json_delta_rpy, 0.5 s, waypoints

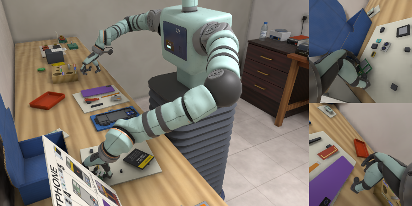R 389 -329 100, -1 0 -100, 100 0 -1, 25, tips 13 13 91, 14 64 92, 5 37 62. L 539 302 13, 0 0 -100, -85 53 0, 22, tips 13 -15 91, 14 -62 91, 5 -37 57. Base. Camera 625 878 585, -39 -78 -49, -89 45 -1

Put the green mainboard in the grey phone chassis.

{"right": {"position": {"x": 0.3, "y": 0.3, "z": 0.0}, "grip": 0.31, "thumb": {"thumb_x": 0.0, "thumb_y": -0.1, "thumb_z": 0.0}, "index": {"index_x": -0.3, "index_y": 0.3, "index_z": 0.7}, "middle": {"middle_x": 0.8, "middle_y": 0.0, "middle_z": 0.1}}, "left": {"position": {"x": -10.4, "y": -31.1, "z": 27.7}, "rotation": {"roll": 0.0, "pitch": -0.3, "yaw": 2.4}, "grip": 0.09, "thumb": {"thumb_x": 0.0, "thumb_y": -2.3, "thumb_z": -0.8}, "index": {"index_x": 0.6, "index_y": 4.2, "index_z": -0.9}, "middle": {"middle_x": 0.0, "middle_y": 0.0, "middle_z": -2.4}}}
